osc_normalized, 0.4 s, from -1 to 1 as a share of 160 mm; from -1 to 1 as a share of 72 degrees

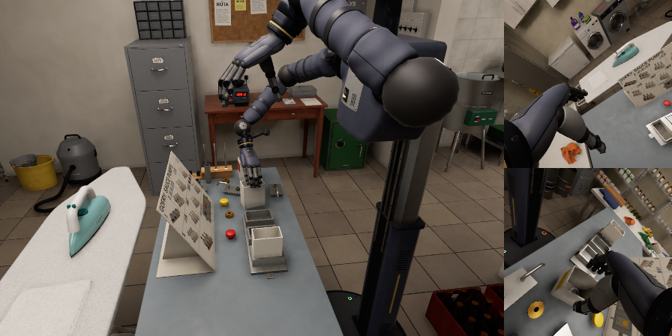R 386 -281 124, 0 -1 -100, -20 98 -1, 76, tips 15 1 125, 21 92 126, 4 92 126, -13 93 122, -27 91 109. L 441 218 611, 0 0 -100, -100 0 0, 96, tips 15 12 123, 21 -106 124, 4 -106 125, -13 -107 122, -28 -104 102. Base. Camera 514 927 807, -9 -88 -46, -99 11 -2

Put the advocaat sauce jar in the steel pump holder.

[0.001, 0.001, -0.152, 0.004, 0.000, -0.002, -0.59, 0.000, 0.000, 0.000, 0.000, 0.000, 0.000, 0.000, 0.000, 0.000, 0.000, 0.000, 0.000, 0.000, 0.000, 0.000, 0.000, 0.000, 0.000, 0.000, 0.000, 0.000, -1.00, 0.000, 0.000, 0.000, 0.000, 0.000, 0.000, 0.000, 0.000, 0.000, 0.000, 0.000, 0.000, 0.000, 0.000, 0.000, 0.000, 0.000, 0.000]
